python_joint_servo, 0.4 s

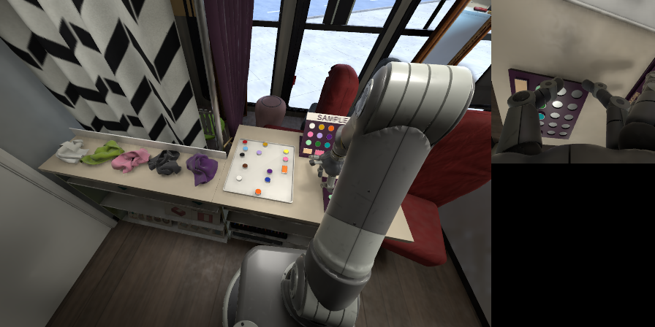R joints 8 25 -13 117 0 42 -44, 519 -152 67, 4 0 -100, 99 10 4, 33, tips 0 -29 176, 30 125 157, 0 27 178, -30 124 157. Torso joints 759. Base. Camera 15 164 772, 62 6 -78, 10 -99 0
arm.servo_j([0.139, 0.444, -0.219, 2.042, -0.008, 0.735, -0.770])
arm.gripper.move(0.033)
arm.move_thumb(0.000, -0.029, 0.176)
arm.move_index(0.030, 0.125, 0.157)
arm.move_middle(0.000, 0.027, 0.178)
arm.move_ring(-0.030, 0.124, 0.157)
torso.move(0.759)
base.move(0.000, 0.000, 0.000)

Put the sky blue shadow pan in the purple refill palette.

arm.servo_j([-0.014, 0.492, -0.176, 1.956, -0.048, 0.778, -0.652])
arm.gripper.move(0.034)
arm.move_thumb(0.000, -0.030, 0.176)
arm.move_ring(-0.030, 0.125, 0.157)
